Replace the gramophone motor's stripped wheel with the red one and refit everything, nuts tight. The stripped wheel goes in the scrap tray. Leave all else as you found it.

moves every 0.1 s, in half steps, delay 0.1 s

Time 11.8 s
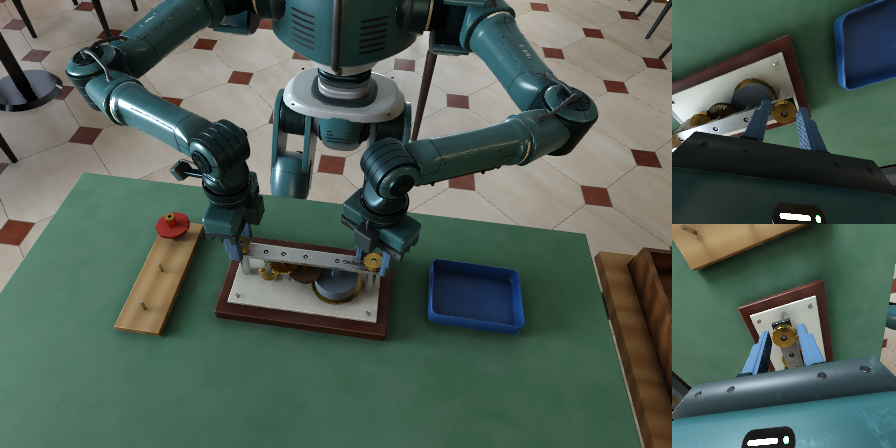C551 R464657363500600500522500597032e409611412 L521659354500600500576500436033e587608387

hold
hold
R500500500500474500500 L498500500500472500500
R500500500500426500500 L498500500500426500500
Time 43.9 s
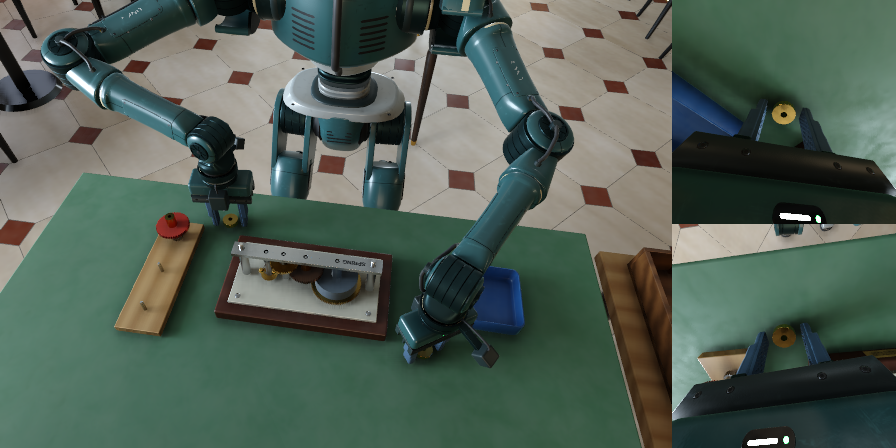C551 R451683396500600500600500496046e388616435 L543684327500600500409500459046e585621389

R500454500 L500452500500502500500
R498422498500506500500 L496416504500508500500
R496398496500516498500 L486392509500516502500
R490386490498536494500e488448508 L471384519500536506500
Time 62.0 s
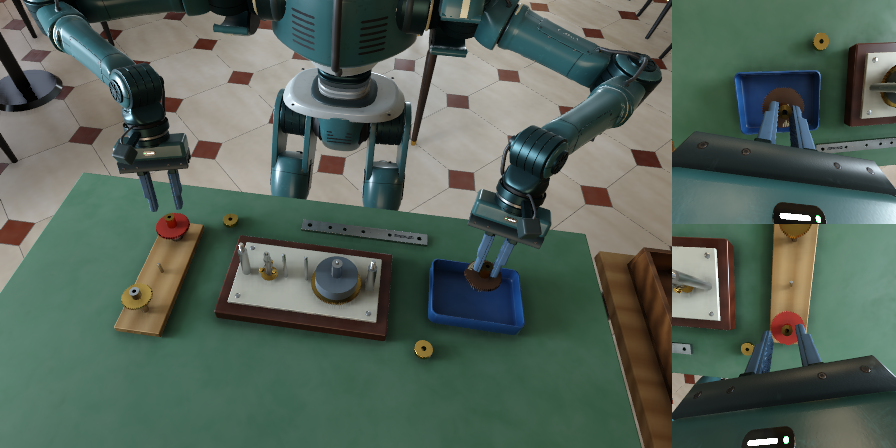C551 R427659385504595468401500487032e375605458 L568661352487595471408500540017e629613420

R498538502498498500500 L500548500
R500534502 L500536500
R500524500 L500522500
R500514500 L500510500
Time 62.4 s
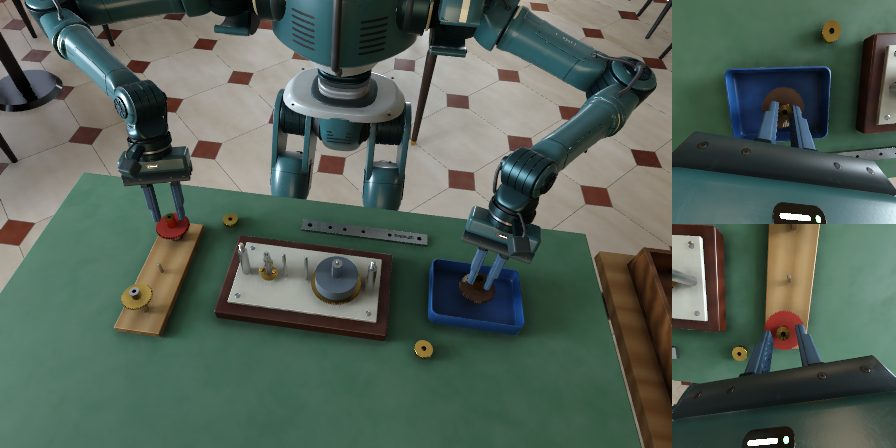C551 R426667385504595468401500486032e375607459 L568671353488595471408500540017e628616420

hold
hold
hold
R500498500500500500468 L500500500500500500515
hold
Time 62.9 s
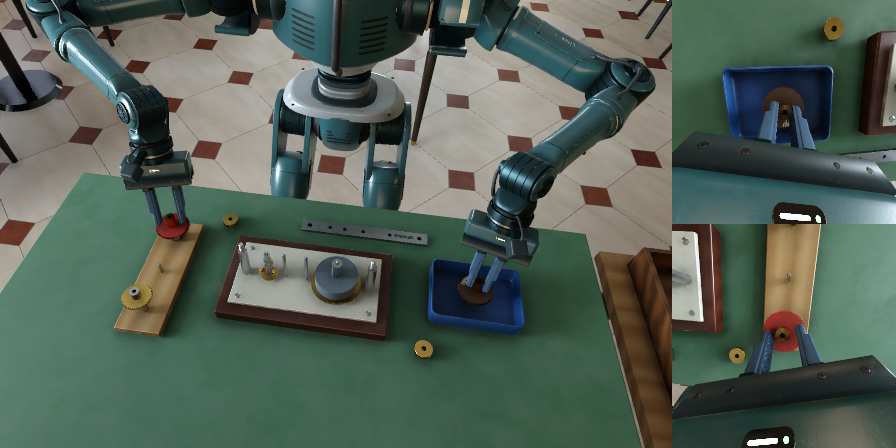C551 R426669385504595468401500486032e376608459 L568672352488595471408500540017e628616420

R500500500
hold
hold
hold
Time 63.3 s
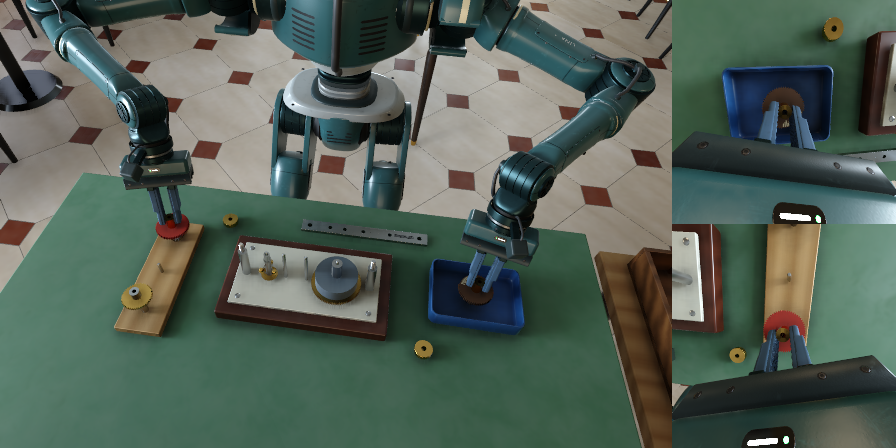C551 R427669385504594467401500486017e376608459 L568672352488595471408500540017e628616420

hold
hold
R500490500 L500490500
R500472500 L500474500
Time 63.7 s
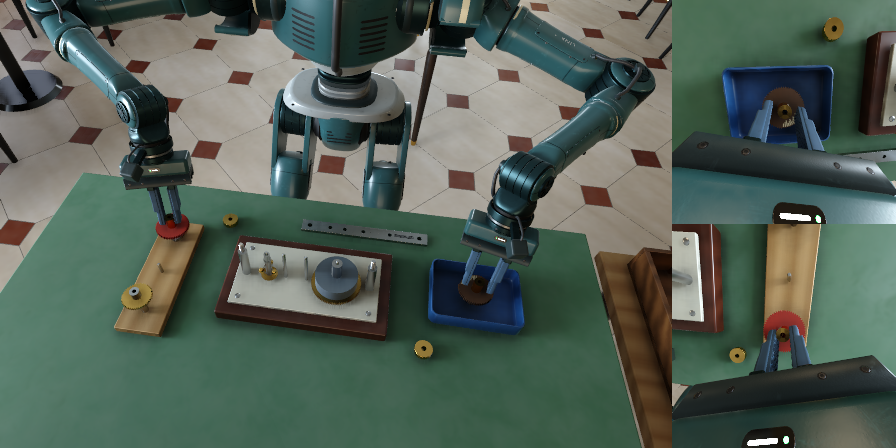C551 R426669385504595468401500486016e376608459 L568672353488595471408500540032e628616420

R500450498 L500454508
R502434498 L499438520
R512420494502498500500 L499442532
R527404487502492500500e507470466 L499464536
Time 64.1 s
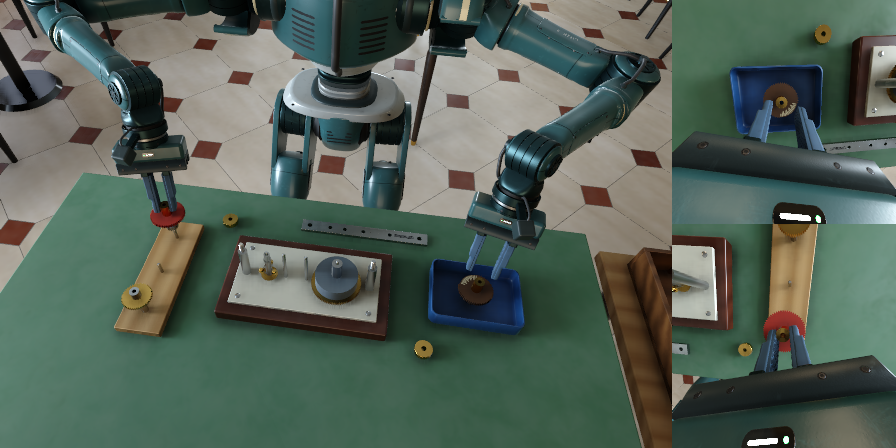C551 R427657385504595468401500486016e375606459 L568662355488595471408500540032e629613421

R551408476502486500500e516470441 L501486528
R579428465502478502500 L501496514
R598458458502472502500
R610480453500468500500
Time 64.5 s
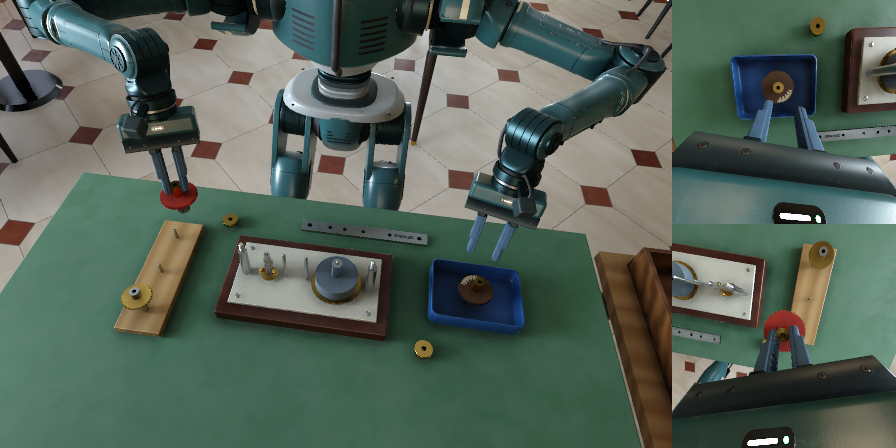C551 R440640379508595470403500474016e379600447 L568658360488595471408500540032e632611424

R614492453500466498500
R616498453500466498500
R614500453498468498500
R614500451498468498500
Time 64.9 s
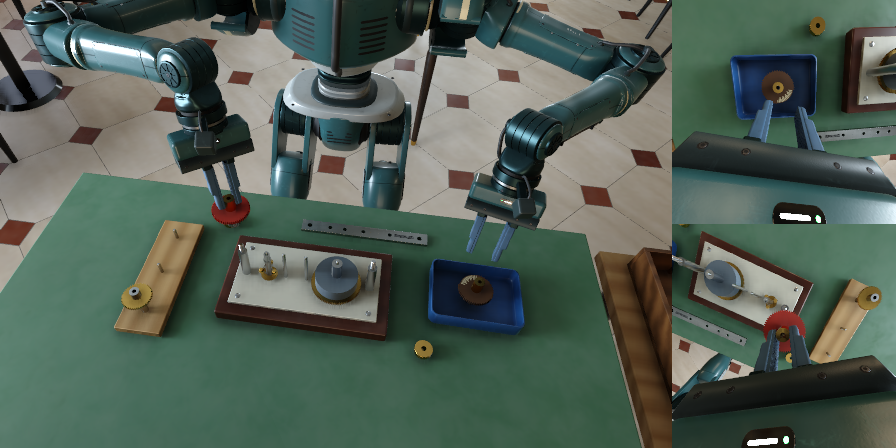C551 R464639369515595474413501451016e392600426 L568659360488595471408500540032e632611424

R610502453498468498500
R608506456496468498500e580500441
R585516467496476498500e566504457
R549526480498486498500e537510478
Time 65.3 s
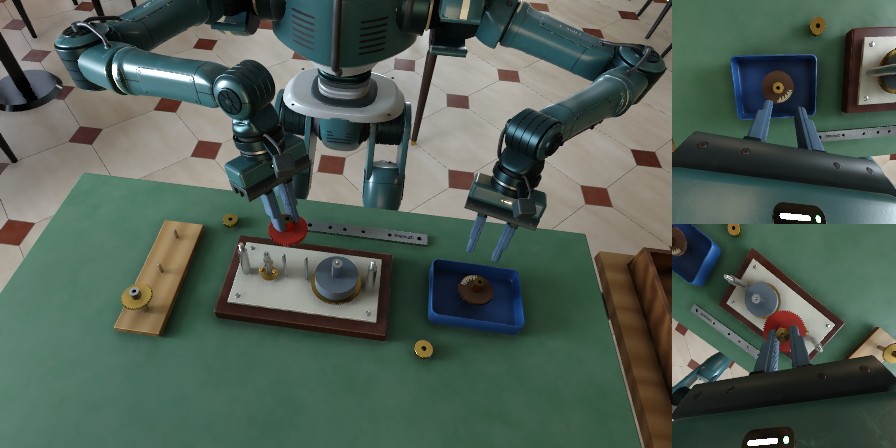C551 R487640360522595477426500433016e409600411 L568659360488595471408500540032e632611424

R518528491
R502516496
hold
hold
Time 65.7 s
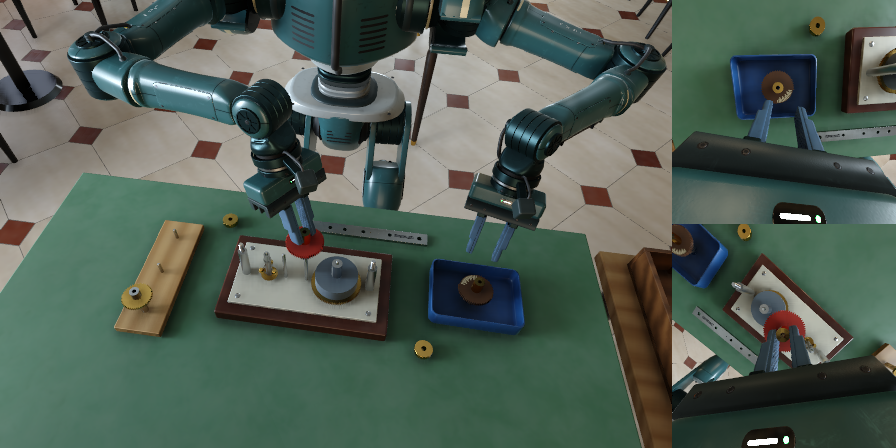C551 R491644358523595477429501430016e414602408 L568659360488595471408500540032e632611424

hold
R498508504
R498516504
R500518504
R500514502
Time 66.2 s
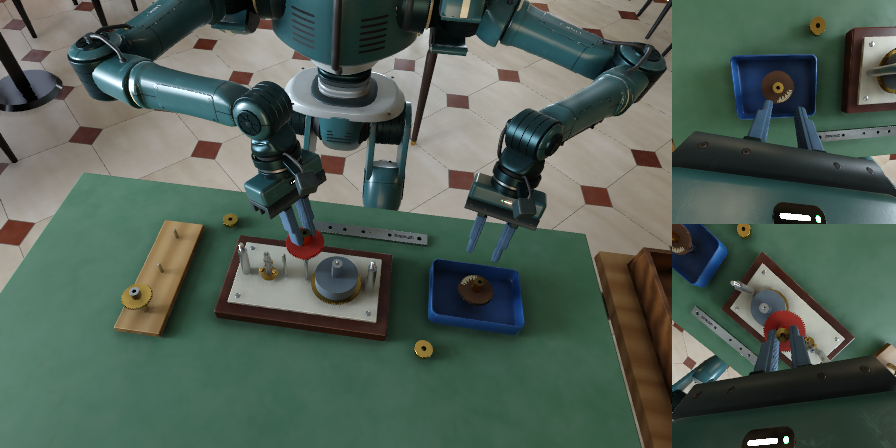C551 R491646359523595477429501430016e414603409 L568659360487595471408500540032e632611424

R500508500
hold
R500500500
hold
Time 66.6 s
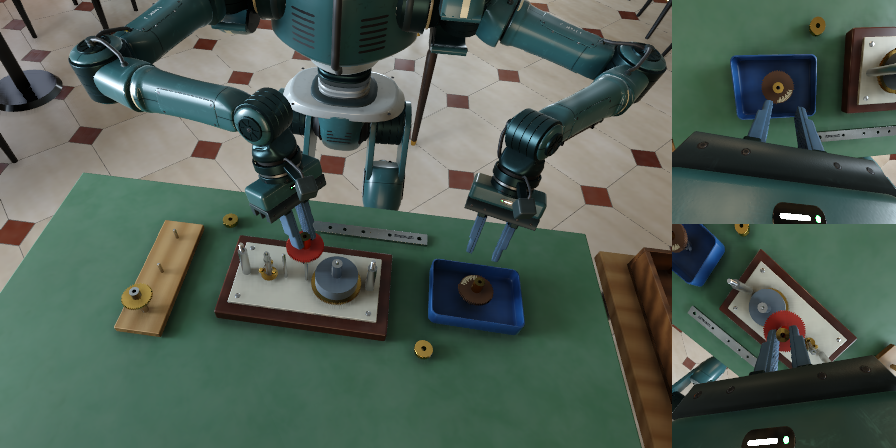C551 R491648359523595477428501430016e414604409 L568659360487595471408500540032e632611424

R500502500
R500516500
R500534500
R500546500
R500550502
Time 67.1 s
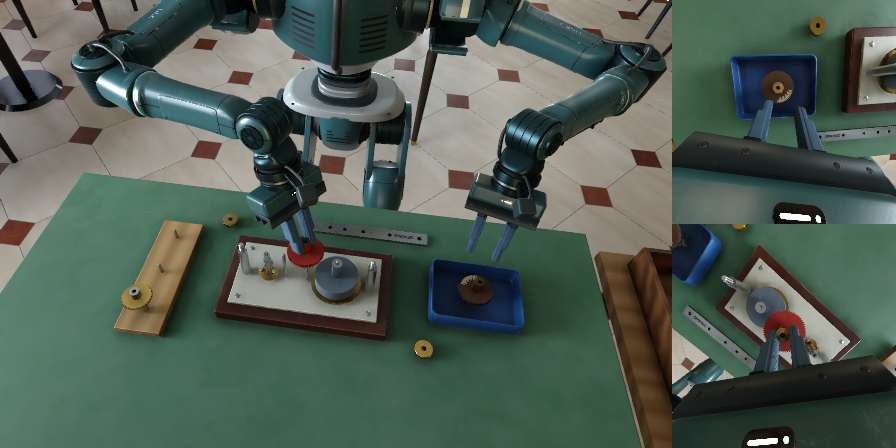C551 R491653359523595477428501430016e414606409 L568659360487595471408500540032e632611424

R500548500
R500544502500498500500
R500532500
R500520500
